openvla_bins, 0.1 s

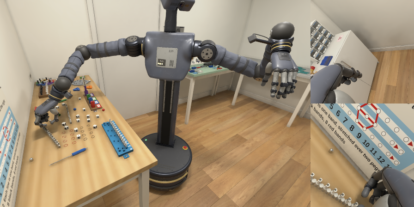R -538 111 765, -7 91 42, -65 28 -71, 5, tips 17 32 107, 18 62 108, 6 43 74, -9 40 66, -21 39 59. L 442 -58 587, -3 88 47, 25 -44 86, 96, tips 15 12 123, 21 -106 124, 4 -106 125, -13 -107 122, -28 -104 102. Base. Camera 530, 3 -88 -47

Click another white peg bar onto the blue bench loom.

127 132 128 128 128 128 11 128 129 128 128 128 128 128 128 128 128 128 128 128 128 128 128 128 128 128 128 128 255 128 128 128 128 128 128 128 128 128 128 128 128 128 128 128 128 128 128
